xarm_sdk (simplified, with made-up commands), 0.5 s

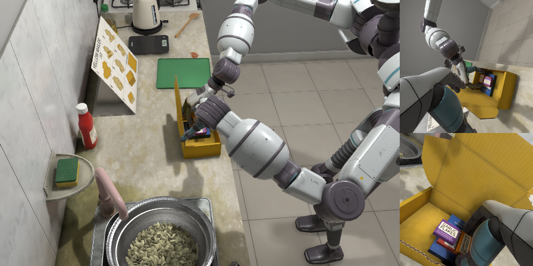R 729 -82 957, 1 0 -100, 100 8 1, 49, tips 21 16 153, 30 86 155, 6 86 154. L 770 131 1135, 52 -25 -82, 40 92 -3, 119, tips 21 14 152, 30 -130 154, 5 -130 154. Base. Camera 842 1146 2112, -7 -70 -71, -100 9 1
right.set_servo_cartesian([729.2, -82.3, 957.0, 179.6, -0.1, 94.5])
right.set_gripper_position(350)
right.move_thumb(20.9, 16.4, 153.2)
right.move_index(30.2, 86.1, 155.1)
right.move_middle(5.9, 85.7, 154.1)
left.set_servo_cartesian([769.8, 130.5, 1134.6, -177.9, 34.9, 157.9])
left.set_gripper_position(850)
left.move_thumb(21.3, 13.8, 151.8)
left.move_index(29.9, -129.5, 153.6)
left.move_middle(5.4, -129.9, 154.4)
base.move(0.0, 0.0, 0.0)

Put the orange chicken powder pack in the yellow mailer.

right.set_servo_cartesian([728.7, -82.4, 954.3, 179.9, -0.1, 94.7])
right.set_gripper_position(475)
right.move_thumb(21.3, 13.9, 153.2)
right.move_index(30.4, 98.1, 155.1)
right.move_middle(5.9, 102.9, 154.6)
left.set_servo_cartesian([770.2, 130.6, 1134.5, -177.9, 34.9, 157.9])
left.move_thumb(21.9, 13.4, 151.8)
left.move_index(29.2, -129.1, 153.8)
left.move_middle(5.4, -130.2, 154.4)
